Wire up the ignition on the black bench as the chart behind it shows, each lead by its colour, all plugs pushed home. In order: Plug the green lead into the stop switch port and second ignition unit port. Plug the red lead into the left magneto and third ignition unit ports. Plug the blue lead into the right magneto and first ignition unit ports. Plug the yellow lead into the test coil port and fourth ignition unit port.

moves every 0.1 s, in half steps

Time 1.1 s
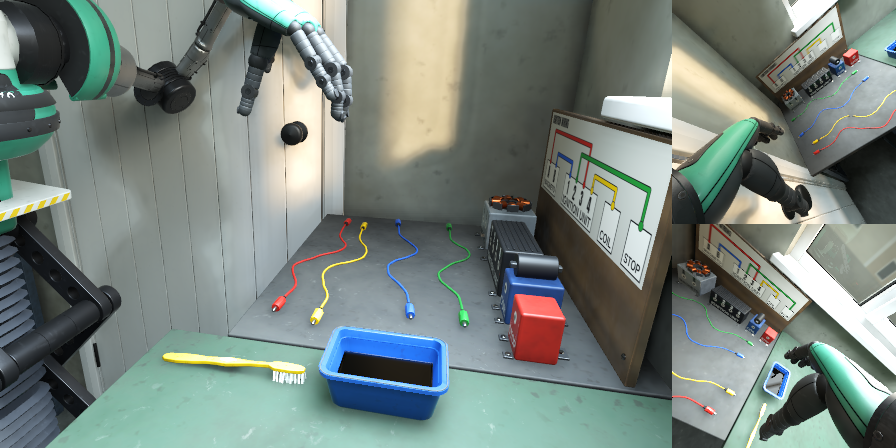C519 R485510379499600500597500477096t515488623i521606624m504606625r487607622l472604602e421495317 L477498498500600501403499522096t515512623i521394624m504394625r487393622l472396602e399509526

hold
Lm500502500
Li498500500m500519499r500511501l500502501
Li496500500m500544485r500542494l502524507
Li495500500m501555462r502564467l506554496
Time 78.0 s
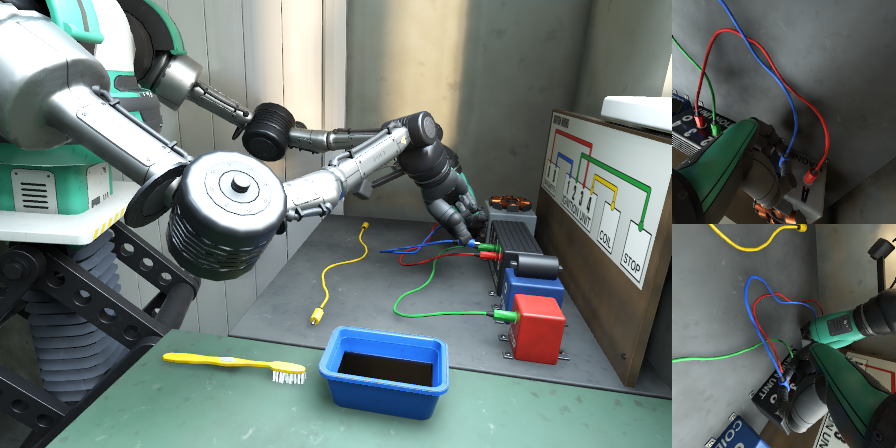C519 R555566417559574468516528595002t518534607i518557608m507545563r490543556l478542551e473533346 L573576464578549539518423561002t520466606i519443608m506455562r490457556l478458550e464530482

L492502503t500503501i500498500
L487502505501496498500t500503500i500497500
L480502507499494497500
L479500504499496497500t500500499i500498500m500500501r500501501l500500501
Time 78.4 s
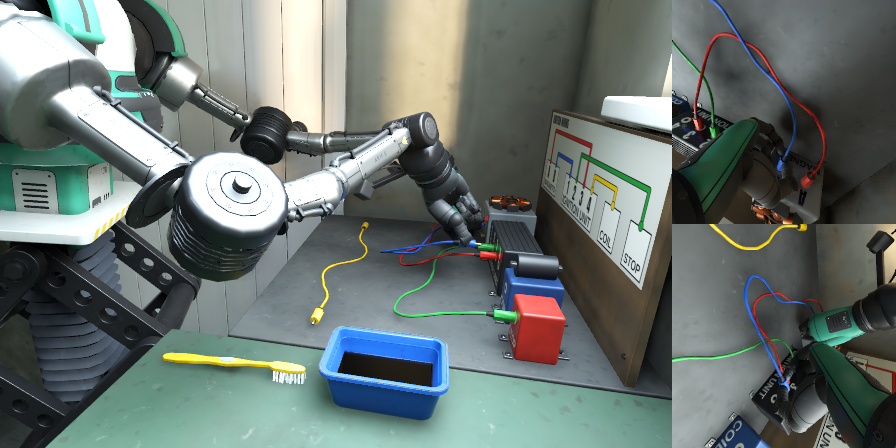C519 R555567416559574468516528595002t518534607i518557608m507545563r490543556l478542551e473534346 L571577465578548541516423562007t520470606i519440608m506455562r490457556l478458550e462533485

L482498506501496498500t499499500i499498500m500501505r500502504l500502504
L488500502t498499500m500502507l501503504
Lm500502507r500502506l501501503
Lm500500506r500500504l501500502
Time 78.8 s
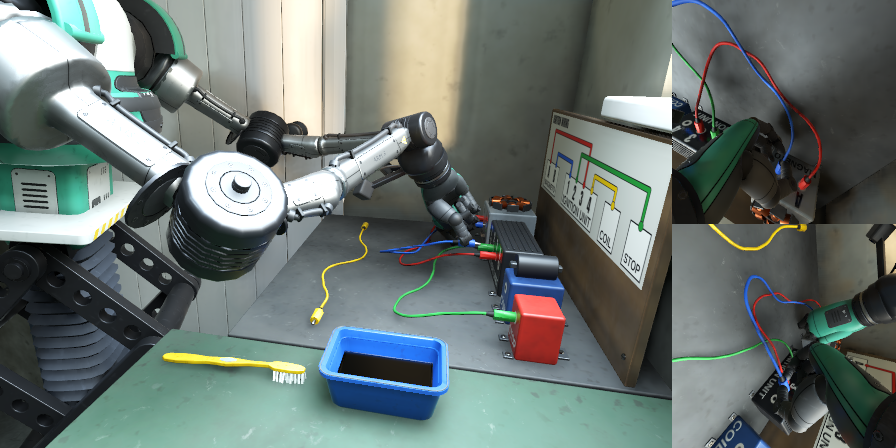C519 R555567416559574468516528595002t518534607i518557608m507545563r490543556l478542551e473534346 L568577466577548542514423562007t518469606i519438608m506456568r490459559l478460554e460535487

Lm500500505r500500504l500500502
Lt500498501i500503500r500500504l500501505
Lt500495501i500506500m500500502
L500500500
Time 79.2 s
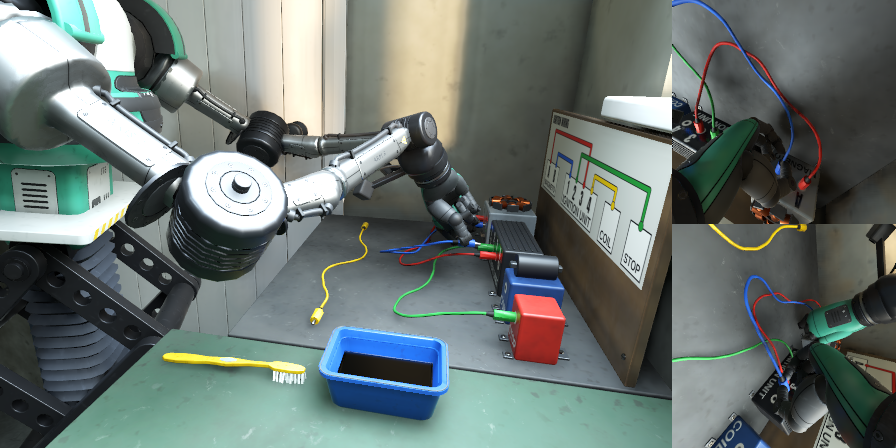C519 R555567416559574468516528595002t518534607i518557608m507545563r490543556l478542551e473534346 L568577466577548542514422562005t518468606i518439608m506457574r490459565l478461558e460535487

Li500506500
Li501506499
Lt500499499i501506499
Lt500498500i501505499
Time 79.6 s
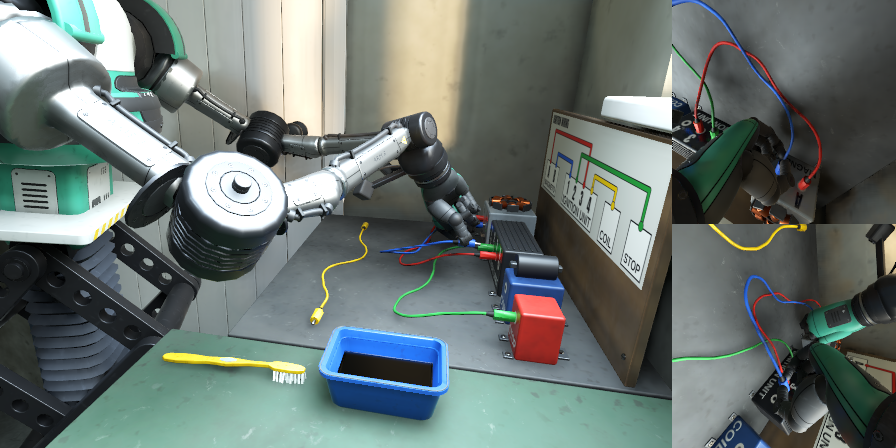C519 R555567416559574468516528595002t518534607i518557608m507545563r490543556l478542551e473534346 L568577466577548542514422562000t518464607i519446608m506457574r490459566l478461560e460535487

Lt499500500i500501500
Lt500494497i501507496m500500499r500500499l501500499
Lt501487492i503513491m500500497r500500497l501500497
Lt502483489i504517488
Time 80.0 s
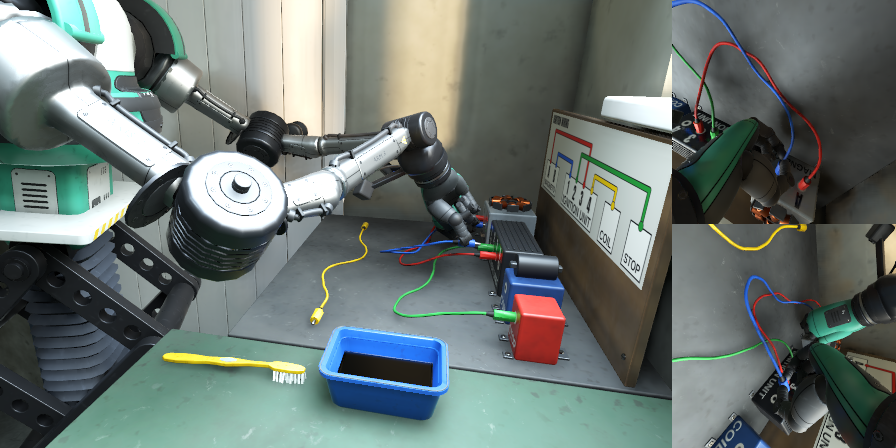C519 R555567417559574468516528595002t518534607i518557608m507545563r490543556l478542551e473534346 L568577466577548542514422562000t518464607i519447609m506457573r490459565l479461559e460535487

Lm500500497r500500497
Lt501487493i503513492m500500497r500500497l501499497
L500498500t500490494i502510493m500500497
Lm500500497r500500497
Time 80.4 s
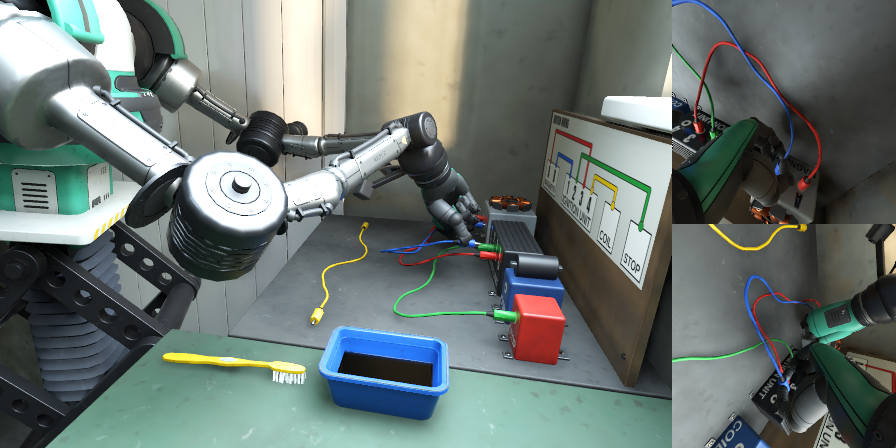C519 R555567417559574468516528595002t518534607i518557608m507545563r490543556l478542551e473534346 L568577466577548542514422562000t518463606i519448608m506456569r490460561l479460555e460535487

Lt501490494m500500497r500499497l500500498
L500500500m500500497l500500498
Lm500500497r500499497l500500498
Lm500500497l500499498
Lm500499498r500499498
hold
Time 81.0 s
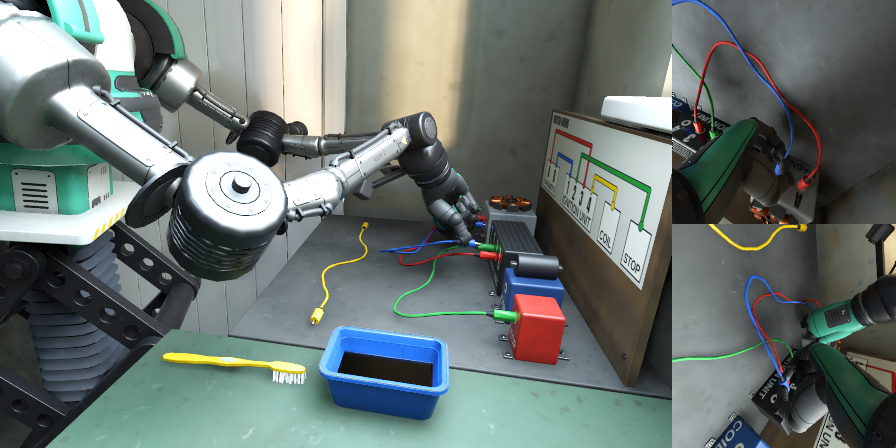C519 R555567416559574468516528595002t518534607i518557608m507545563r490543556l478542551e473534346 L569577466577548542514422562000t518463606i520449608m506456563r490458557l478459551e460534487

L501498498498500499500m500499499r499499499l500499499
L503498499
L508496497
L512496497t501487493i502512492r500499500
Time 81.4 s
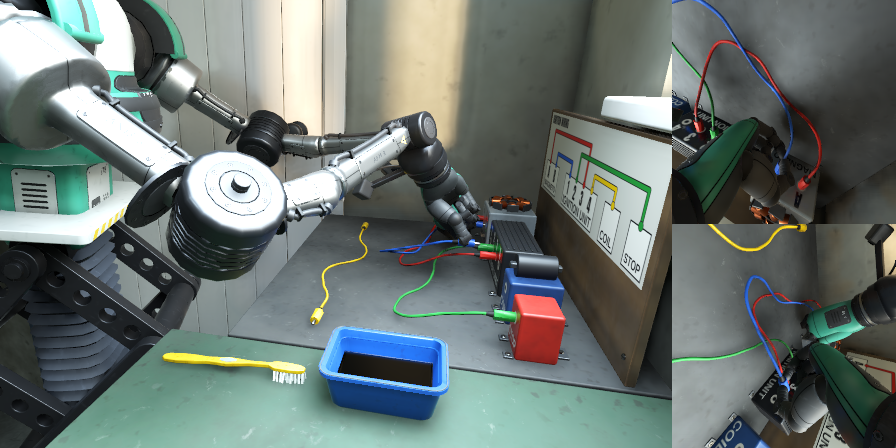C519 R555566417559574468516528595002t518534607i518557608m507545563r490543556l478542551e473534346 L569577466577548542514423562000t518463606i520449608m506455563r489458556l478458551e460534486

L518496494t501485492i502514491
L520498493t501483490i503516489
L521496491t502481489i504517487
L521496491t502480488i504519486
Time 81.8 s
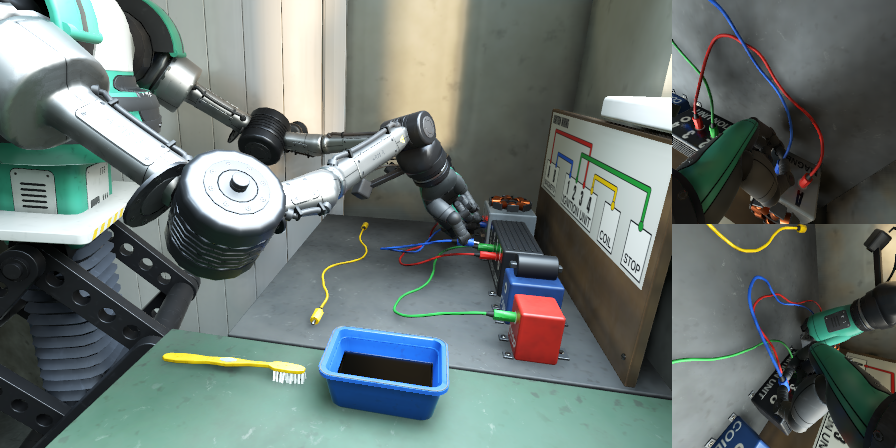C519 R554566417559574468516528595002t518534607i518557608m507545563r490543556l478542551e473534346 L571577466577548542514423562000t519462605i519449607m506455563r490457556l478458551e462533485

Lt502479487i504520485
hold
R503502499
hold
Lt502479488i504519486
L510496496t501486493i502512492m500500503r500501502l500501501
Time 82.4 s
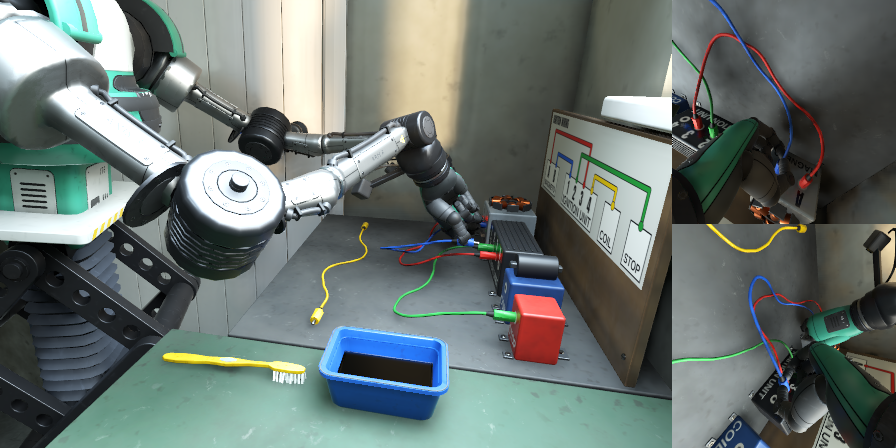C519 R554566417559574468516528595002t518534607i518557608m507545563r490543556l478542551e473534346 L571577466577548542514423562000t519462605i520449607m506455563r490457556l478458551e462533484

L510498498t499500499i499496498m500501506r500504504l501502505
L507498499t499510502i498485501m500501510r500502508l501502508
L503500499t498511503i497483502m500502506r500501507
Lt499511504i498486502m500501504r500500505
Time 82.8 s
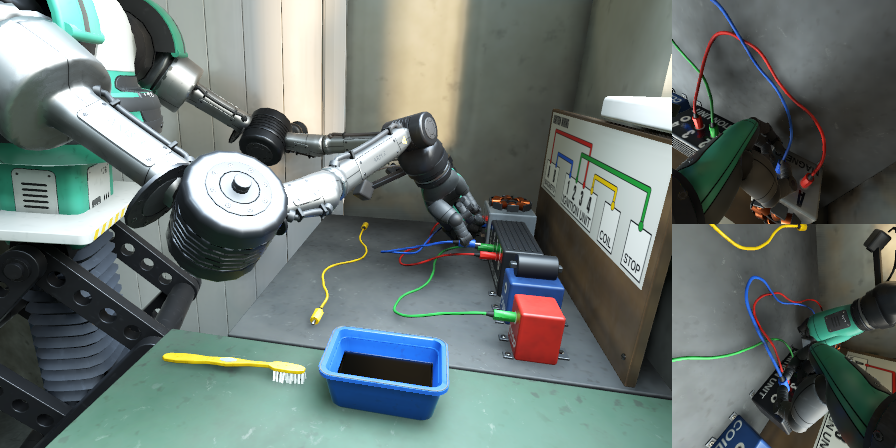C519 R555567416559574468516528595002t518534607i518557608m507545563r490543556l478542551e473534345 L571577465578547542514423562010t518471606i517434608m507457572r490460564l479461558e462533485

L498498499t498509502i499495501m500500503r500500502l500500502
L492490492t500503500r500500501
L487482486500498500500t500500499i500501500r500500501
L477470482498494499500t500498499
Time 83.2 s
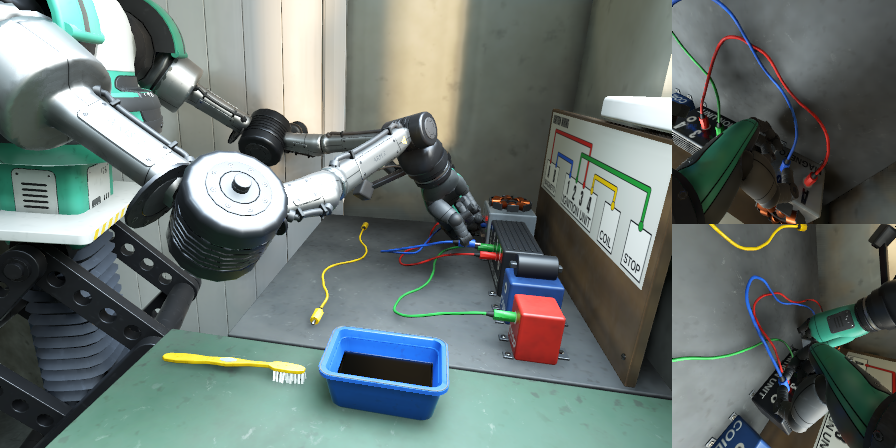C519 R555567416559574468516528595002t518534607i518557608m507545563r490543556l478542551e473534345 L569575463577548542513423562016t517475607i517432608m507457574r490460566l478461560e461533485

L468462484497488497500
L458454497492480492500i500501500
L450454510489472491500
L449462518488466488500
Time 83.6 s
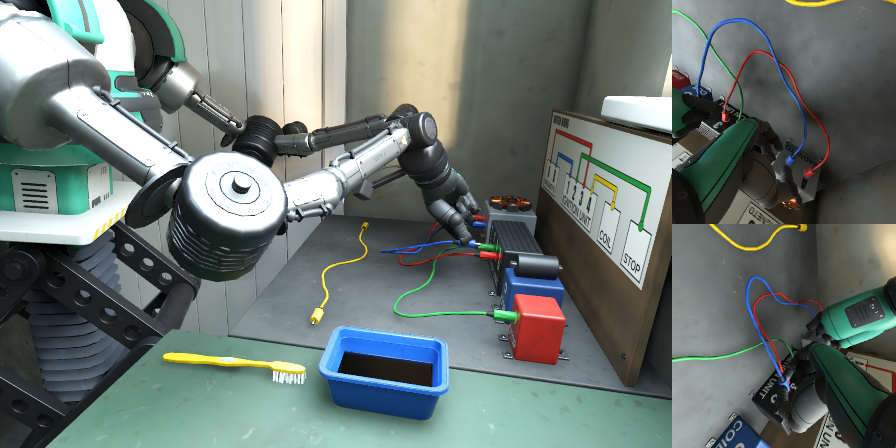C519 R555567416559574468516528595002t518534607i518557608m507545563r490543556l478542551e473534345 L560566463573546551499427568014t517474606i517432608m507457574r490460566l478461560e457537490

L452474521488464488500
L454488522487464490500
L456496523485466489500e462530508
L456500523485466489500
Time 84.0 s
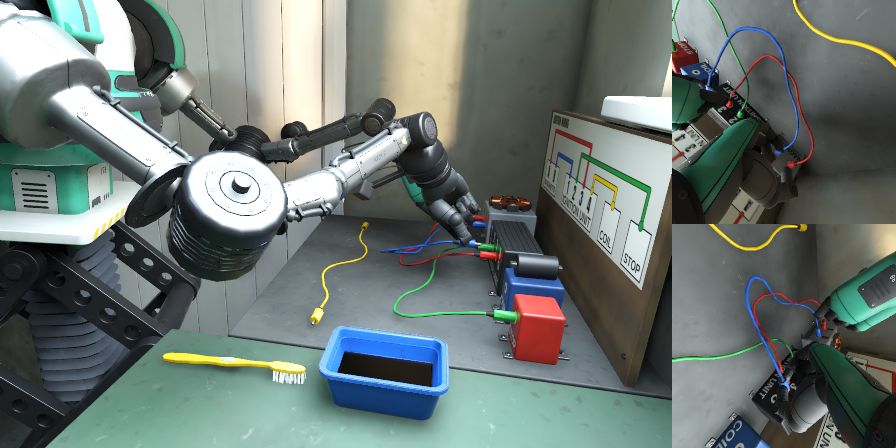C519 R555567416559574468516528595002t518534607i518557608m507545563r490543556l478542551e473533345 L551564468563547562476435573014t517474606i517433608m507457574r490460566l478461560e449543493

L456500523485464489500
L456502523485464489500
L458504523485466489500
L458504523485466489500
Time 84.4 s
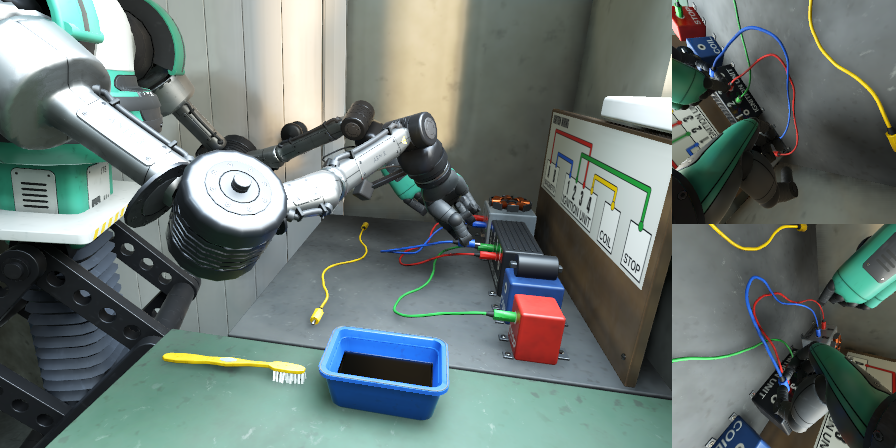C519 R555567416559574468516528595002t518534607i518557608m507545563r490543556l478542551e473533346 L541564473550550570454446571014t517474606i517433608m507457574r490460566l478461560e441548495

L459506524485468489500
L460508522483468489500
L461508520481470488500
L463508521479470487500
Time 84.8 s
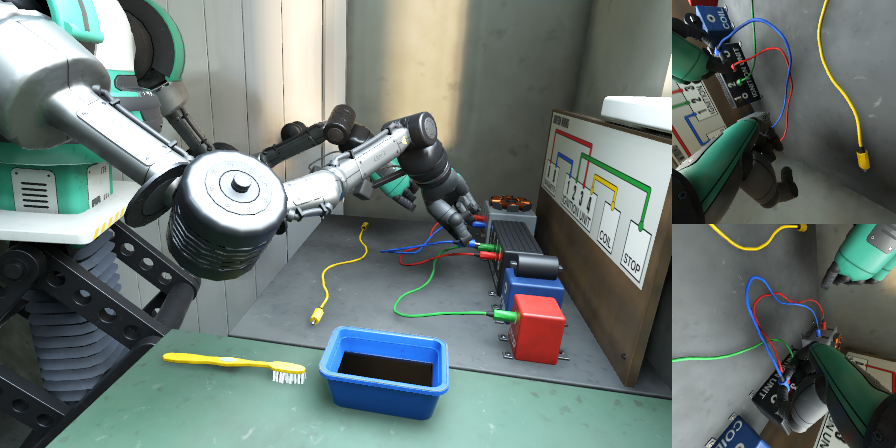C519 R555567416559574468516528595002t518534607i518557608m507545563r490543556l478542551e473533346 L533566478539556573435460565014t517474606i517433608m507457574r490460566l478461560e433553496

L463510521479470489500
R503500508 L460512522480470490500
R507502518 L460512522481470488500
R516506539 L465514522481470488500
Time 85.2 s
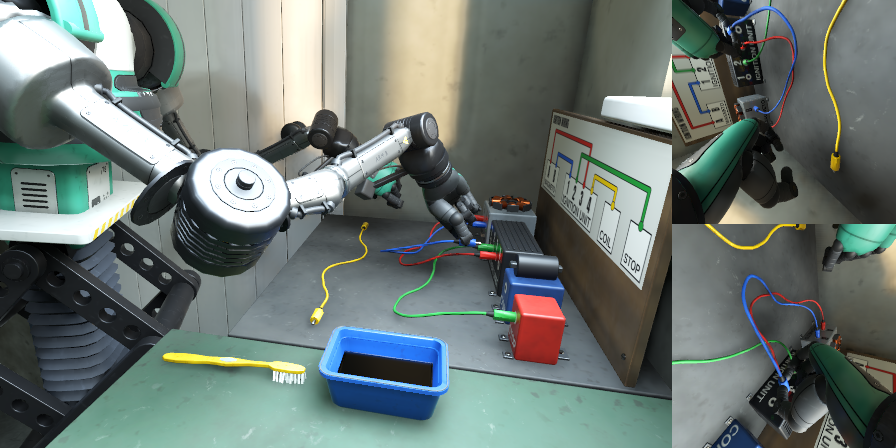C519 R556567419559574468516528595002t518534607i518557608m507545563r490543556l478542551e473533347 L524568482529564571420476555014t517474606i517433608m507457574r490460566l478461560e423557495

R525508558 L468516519481470488500
R533510572t501509495i502492495 L471522516480470485500
R534514575t501511494i502490494 L474528515480470485500
R530520569t501512493i502489493 L477532514482472486500
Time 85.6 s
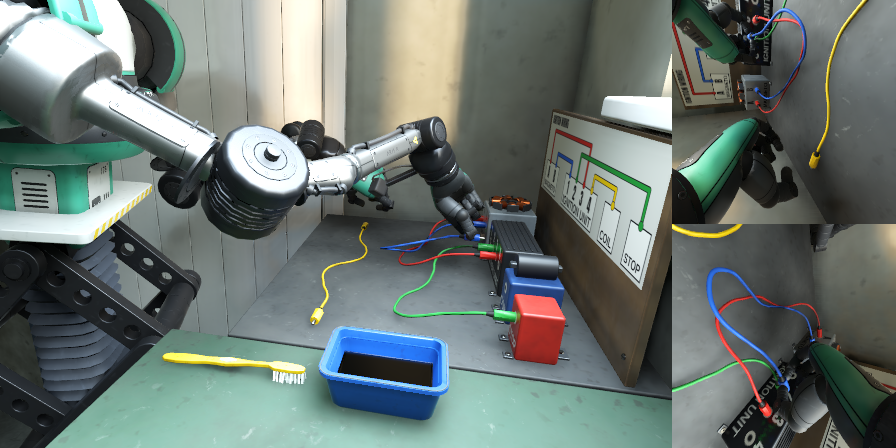C519 R562570433558575468516529594002t518534606i518557608m507545563r490543556l478542551e477529362 L519573485521572566408491539014t517474606i517433608m507457574r490460566l478461560e414560492

R524526556t501514492i502487492 L482530512484476487500
R515526537t501516491i503486491 L486522507488482488500
R509520521t502517490i503484490e504486528 L491512505492488492500
L495506502
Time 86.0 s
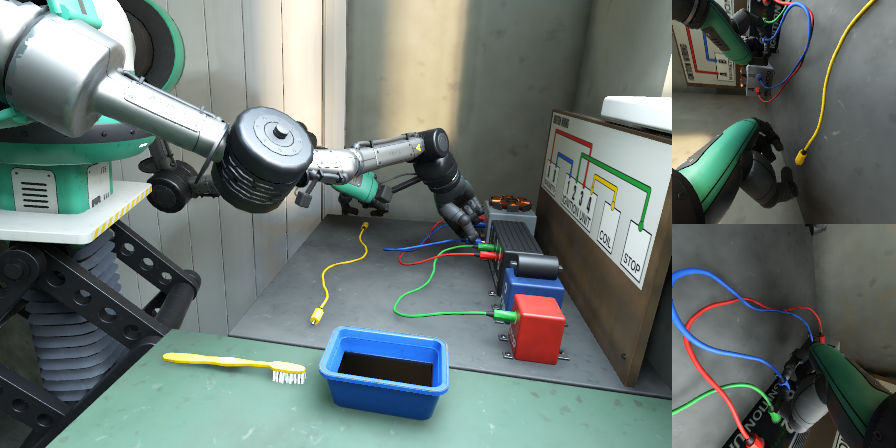C519 R565575440558575468516529594002t516535606i520557608m507545563r490543556l478542551e477526374 L516577487519575563404500529014t517474606i517433608m507457574r490460566l478461560e408562489

R502502501500500500500t502513493i501488493
R500502500500500500500t502508495i501492495m500501499r500501499
R500500500t502507496
Ri501493496
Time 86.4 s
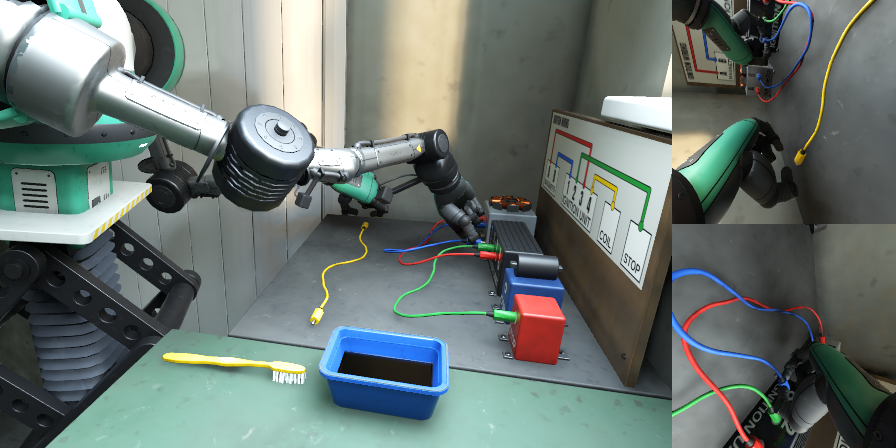C519 R566575440558574468516529594002t517534606i520557608m507546562r490544555l478542551e477525374 L516578487519576563404500528014t517474606i517433608m507457574r490460566l478461560e407562489

Rm500500501
hold
R502496501500504500500
R506494500500508500500e505486509
R511494500500508500500e507480509
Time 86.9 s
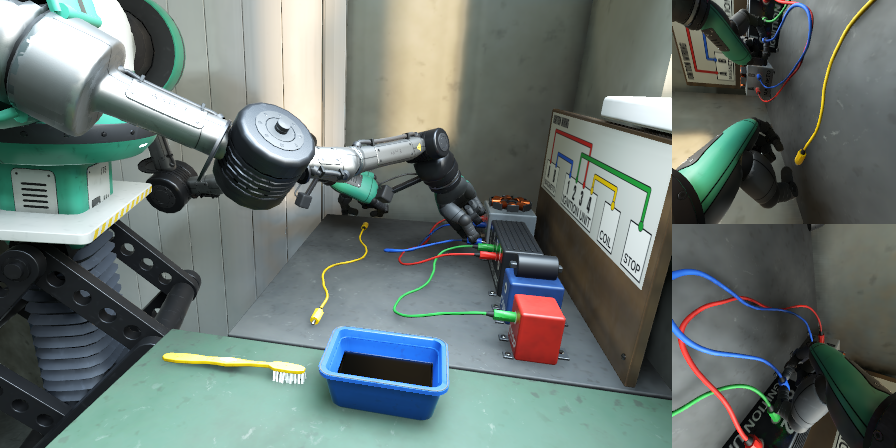C519 R566575440557575466518529594002t517534606i520557608m507546563r490544555l478542551e478524375 L516578487519575563404500528014t517474606i517433608m507457574r490460566l478461560e407562489

R514494497500506500500e507480509
R514498497e505484509
R513498495e504486506
R512498492t502508496i500492495r500500501e506488502
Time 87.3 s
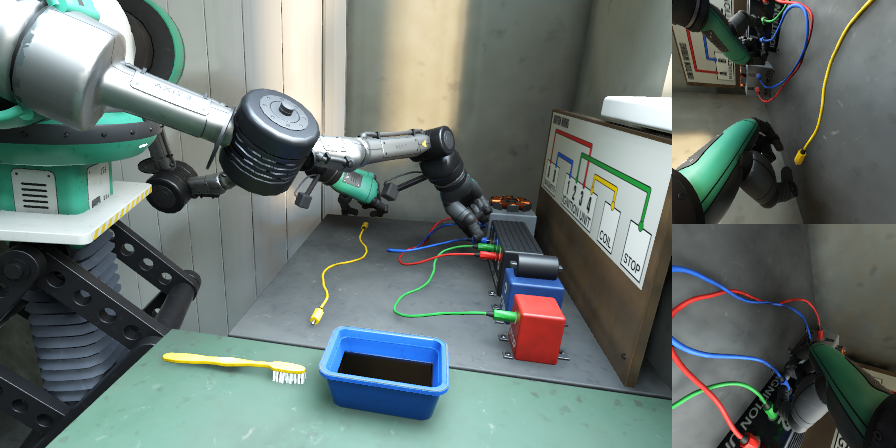C519 R568574440556575465520529594002t518534606i520557608m507546563r490544555l478542551e479521377 L516578487519575563404500528014t517474606i517433608m507457574r490460566l478461560e407562489

R512498492t502510495i501490494e504488502
R512500492t502512494i502488493e504492502
Rt501513494i503486492
Rt500515493i502485491
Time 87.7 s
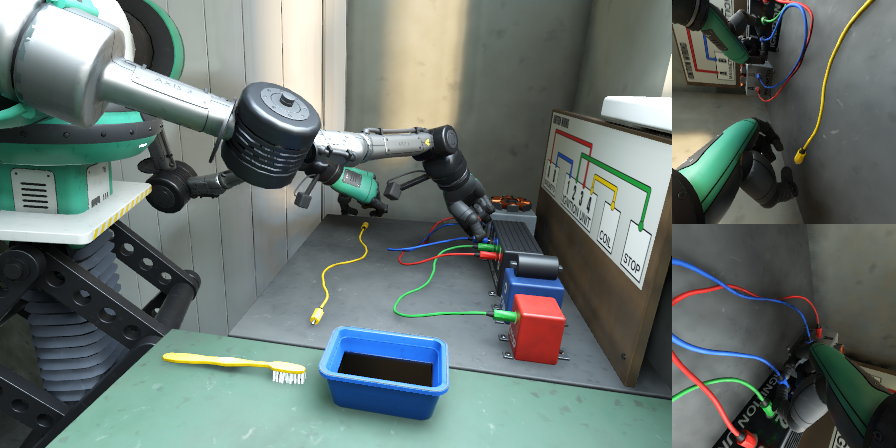C519 R569574440557575465520528594002t519535605i521558608m507546563r490544556l478542551e480519377 L516578487519575563404500528014t517474606i517433608m507457574r490460566l478461560e407562489

Rt500516491i501484489
Rt501516491
hold
Rt501512494i502487492
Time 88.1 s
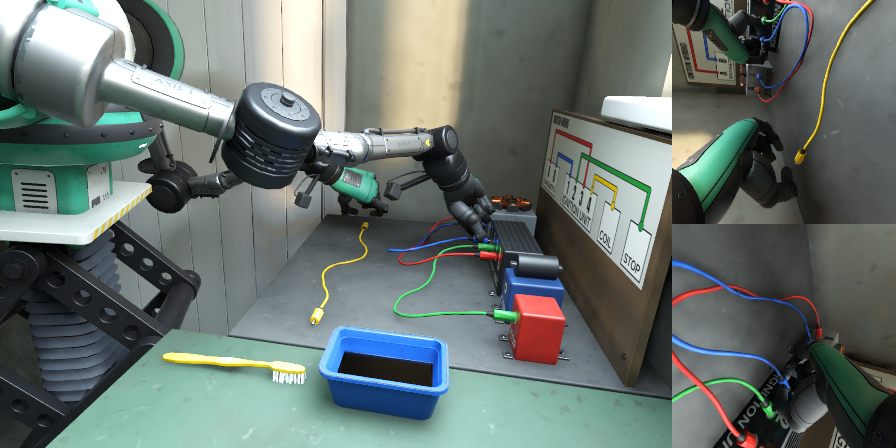C519 R569574440557575465520528594002t519535606i519558608m507546563r490544556l478542551e480519377 L516578487519575563404500528014t517474606i517433608m507457574r490460566l478461560e407562489

R504500495t500504498i500495498
R502502496t500499500i500501500
R501502498t500498500e503492497
R498502499t500497500i500502500e504490495
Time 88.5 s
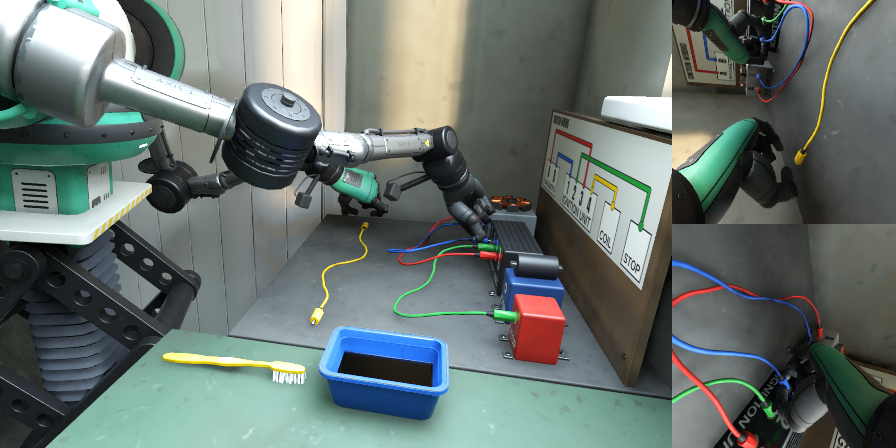C519 R569575440556575465520529594004t519534606i519559608m507546563r490544556l478542551e480519377 L516578487519575563404500528014t517474606i517433608m507457574r490460566l478461560e408562489

R495500502501500498500i500502500e505494493
R490500504499500497500i500502500e503500488
R482500506498500495500i500502500m500499504r500499502l500499501e504502480
R477502503499498493500t500501500e505506474
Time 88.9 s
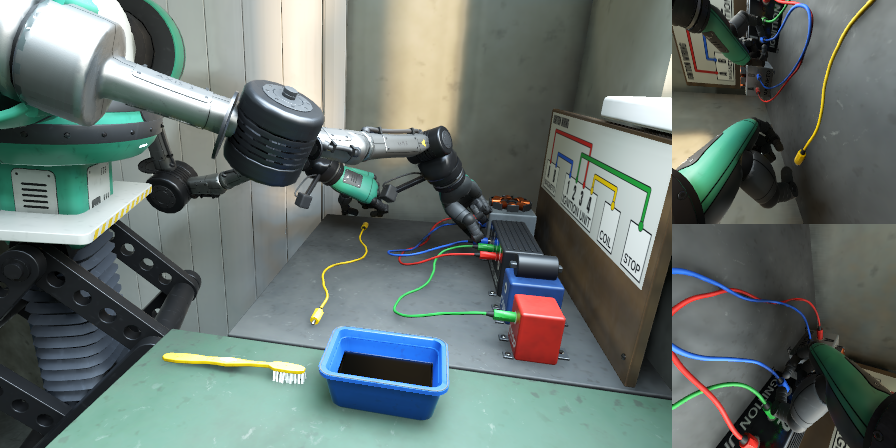C519 R568574440558574465521529594007t519531606i519561608m507546563r490544556l478542551e481518374 L516578487519575563404500528014t517474606i517433608m507457574r490460566l478461560e408562489

R477504503499498493500l500499501e502506475
R482504501r500499502l501500501
R490502502499500497500t499500501m500499503r500498503l500500501
Ri499500500m500499505r500499503l501499505
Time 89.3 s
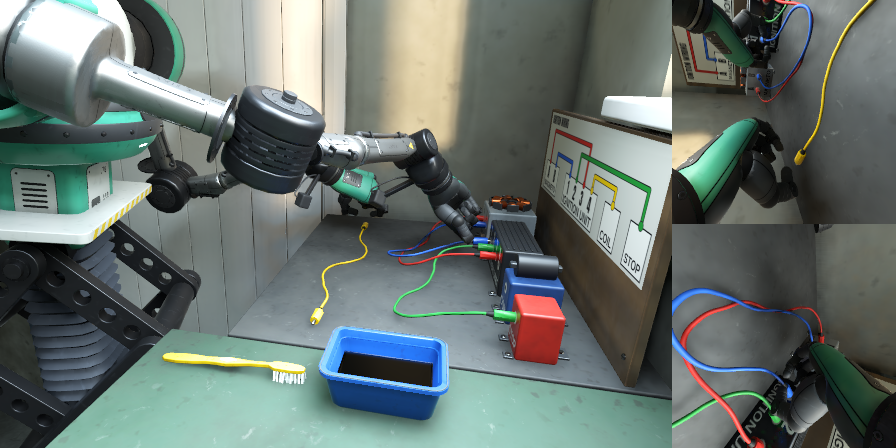C519 R564575441561571465521529593006t519532606i519562608m507544567r490542559l478541552e481519370 L516578487519575563404500528014t517474606i517433608m507457574r490460566l478461560e407562489

Rm500500505l500499504
Rt499500500m500500504r500500502
R498500499t499503500i500497500m500500503r500499505l501499504
Rt500505500i501495500
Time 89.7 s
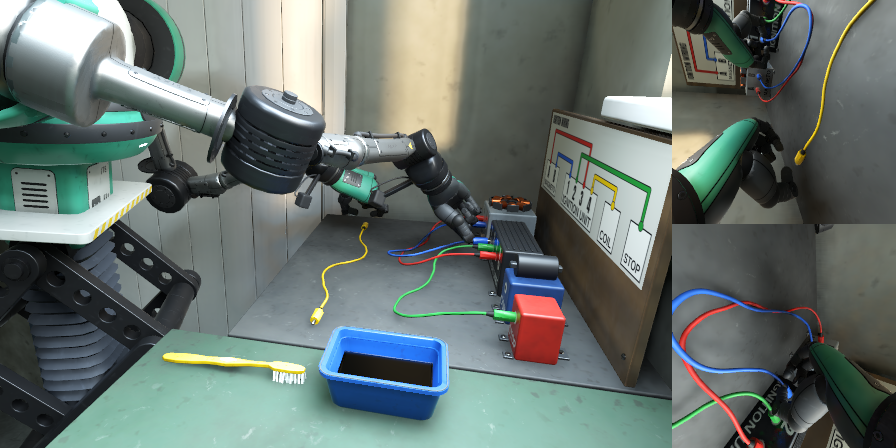C519 R564575441561571464521529593005t518532606i518562608m507544573r490541563l478539557e481519370 L516578487519575563404500528014t517474606i517433608m507457574r490460566l478461560e407562489

R498502499i501495500
Rt500503500i501495500l500500501
R500502500i501495500
Rt500499500i501495500
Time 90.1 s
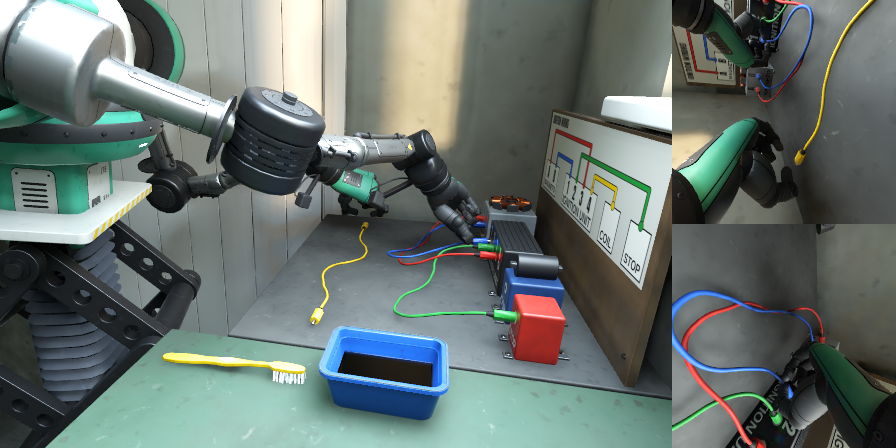C519 R564575441561571464521529593000t518537607i519556608m507544574r490540566l479539560e481519370 L516578487519575563404500528014t517474606i517433608m507457574r490460566l478461560e407562489

Rt500496500i500495499
Rt500502498i500496498
Rt501512493i502489492m500500498r500500498l500501498
Rt502517491i503486490m500500497r500500497l501500497
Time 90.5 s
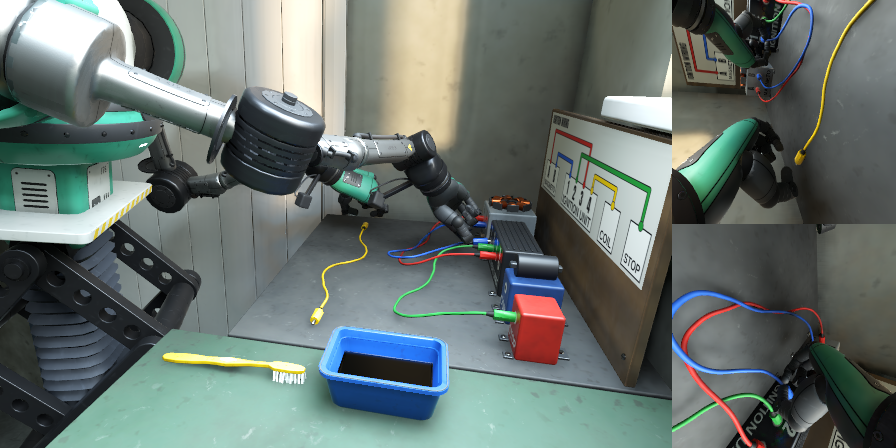C519 R564576441561571464521529593000t518535606i519552608m507544573r490540566l479539559e481519371 L516578487519575563404500528014t517474606i517433608m507457574r490460566l478461560e407562489

Rt502517490i503485489m500500497l501501497
Rt502518490m500500497r500500497l501501497
Rt502518489i503484488m500500497r500500497
R502496501t502519489m500500497l500500498
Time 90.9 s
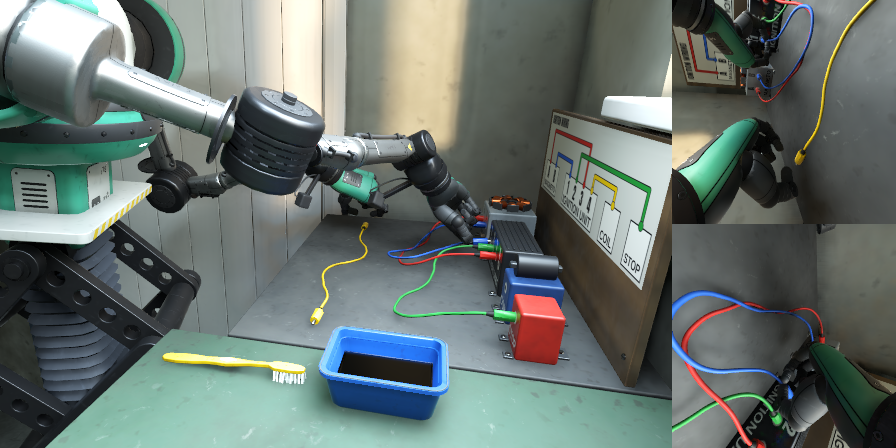C519 R564575441561571464521529593000t518536607i519552609m507544569r490540562l479540556e481519370 L516578487519575563404500528014t517474606i517433608m507457574r490460566l478461560e407562489

R504496500502498501500t502519488i503483487m500500497r500500497l500500498
R508494497t503520487i504482486m500500497l500500498
R514496493t503522485i505480483m500500497r500501497l500501498
R519496491t503523485i505479483m500500497l500501498
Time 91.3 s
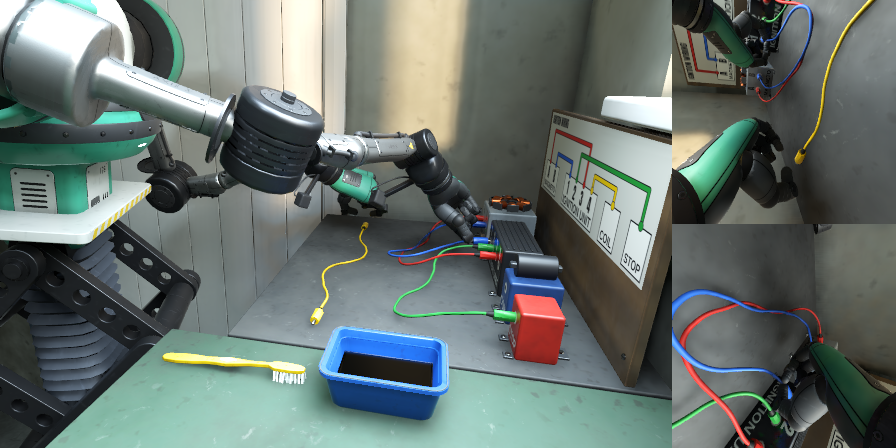C519 R564575441561571466520528594000t519536607i519552608m507544565r490541558l479541553e481519370 L515578487519575563404500528014t517474606i517433608m507457574r490460566l478461560e407562489

R522498490r500501498l500501498
R523498486m500501498r500501498
R521500485
hold
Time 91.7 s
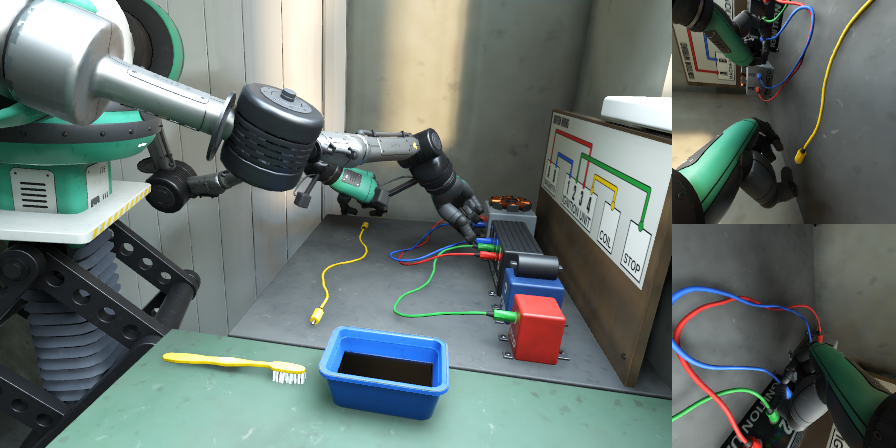C519 R565575441561571466520528594000t521536607i519551607m507545563r490542556l478541551e481519371 L515578487519575563404500528014t517474606i517433608m507457574r490460566l478461560e407562489

Rt501524483i505480485r499502499
hold
hold
R517502490
hold
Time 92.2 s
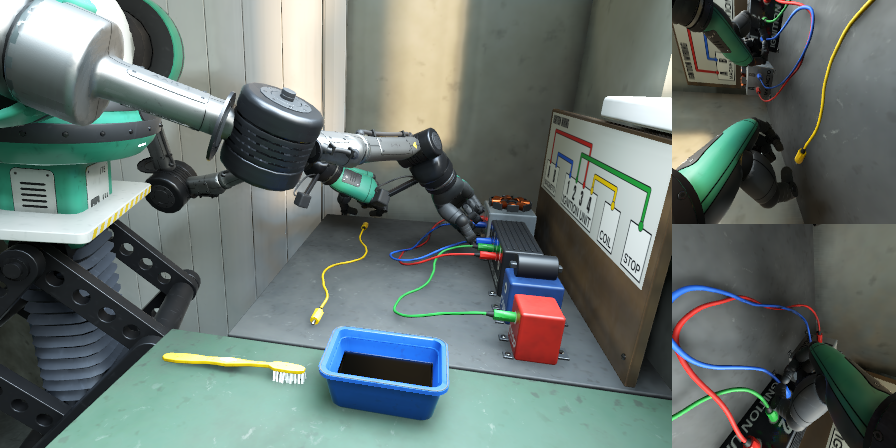C519 R566574441561571466520528594000t521535607i519551607m507545563r490543556l478541551e481518371 L515578487519575563404500528014t517474606i517433608m507457574r490460566l478461560e407562489

R519502491
R518502493
hold
hold
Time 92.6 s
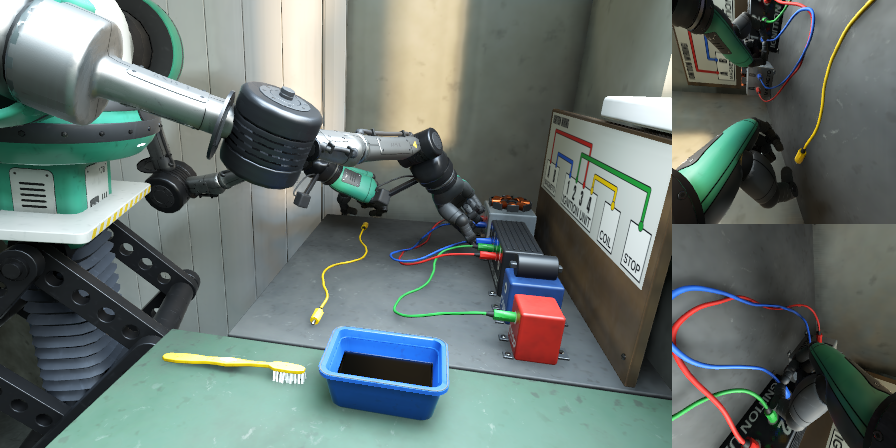C519 R566574441561571466520528594000t522535607i519551606m507545563r490543556l478541551e481518372 L515577487519575563404500528014t517474606i517433608m507457574r490460566l478461560e407562489

R515502491t500524484i504482487
R511500494t499517489i503489492m500500502r500499502l500500501
R509500495t497503496i500504499m500500504r500497506l500499503
R505500498t495493498i498515501m500497508r500498507l500499505
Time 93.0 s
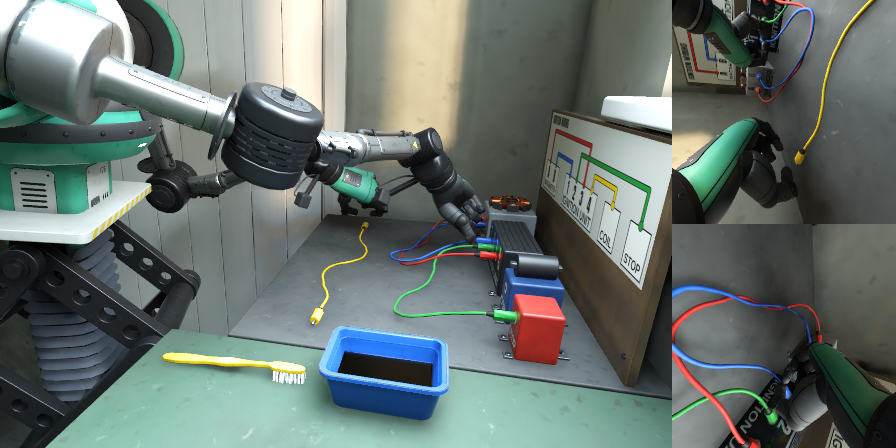C519 R566574441561571466520528594000t522536606i519553605m507545566r490541559l478541553e481518372 L516578487519575563404500528014t517474606i517433608m507457574r490460566l478461560e407562489

R503500499t495490500i498517502m499499509l501499504
R499498502t496489502i498515502r500500502
R497490503t497491502i499506501m500501504r500500502l500500502
R493480506502500501500t499497501i500501500r500500502l500500502
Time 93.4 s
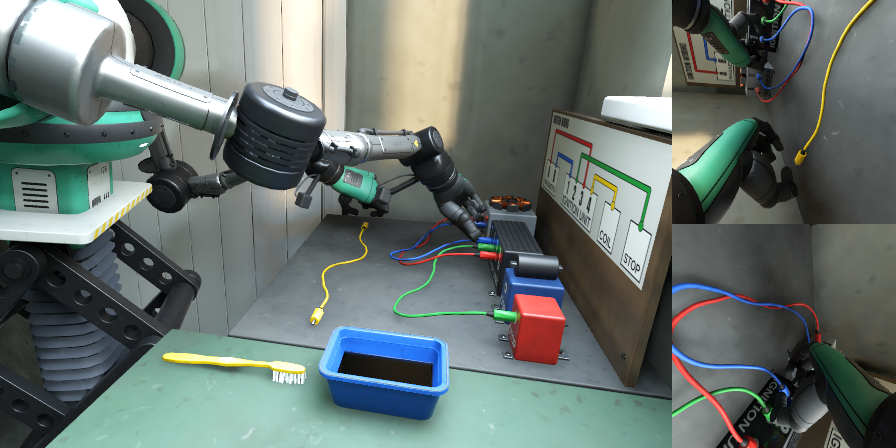C519 R566573442561571466520528594017t516524607i517569608m506544574r490541563l478540557e481518372 L516578487519575563404500528014t517474606i517433608m507457574r490460566l478461560e408562489

R486470507504502500500t500501500i500498500m500500501
R478464506507506499500r500500502l501500501
R466464499514512497500l501500501
R453468489519518495500r500499501
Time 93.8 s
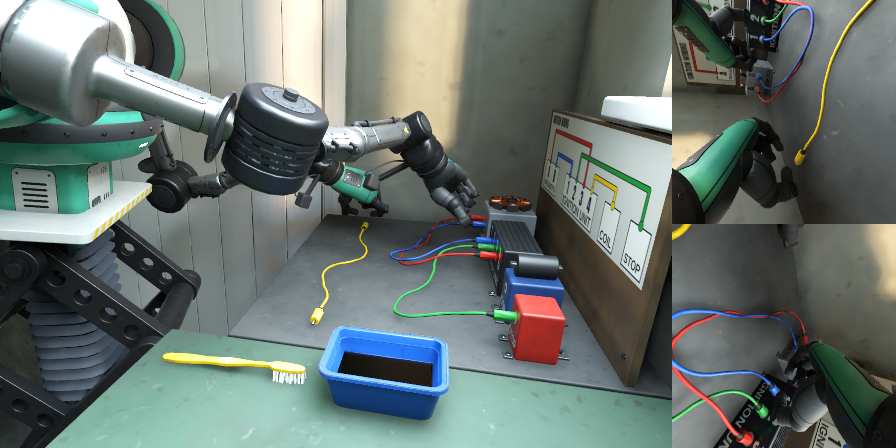C519 R561566442560573468526520594015t517526607i517568608m506543574r490541566l479540559e482518367 L516578487519576563404500528014t517474606i517433608m507457574r490460566l478461560e407562489

R441476475525522493500l500499501
R433484463525526491500
R428492448526530489500
R426498438524532489500
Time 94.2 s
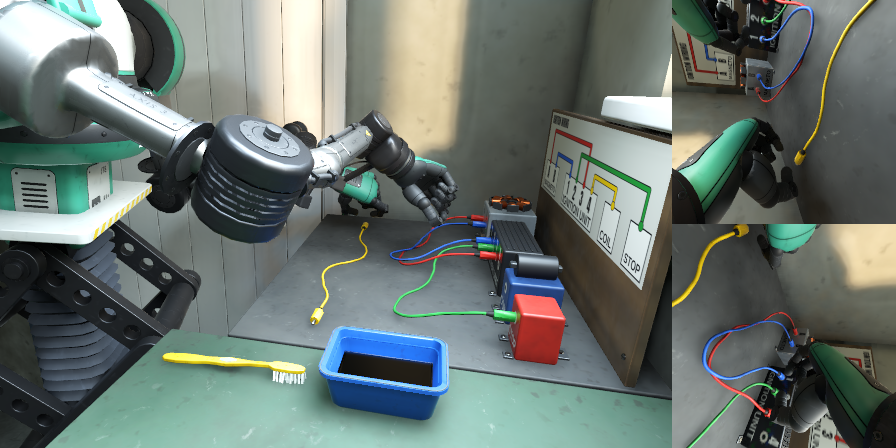C519 R549563436560574470541504591015t517526607i517567608m506543574r490540566l478539559e478525350 L516578487519576563404500528014t517474606i517433608m507457574r490460566l478461560e407562489

R424502433522532490500
R423502431522532490500
R423504431519532491500e456530434
R423506431518534493500e457526443
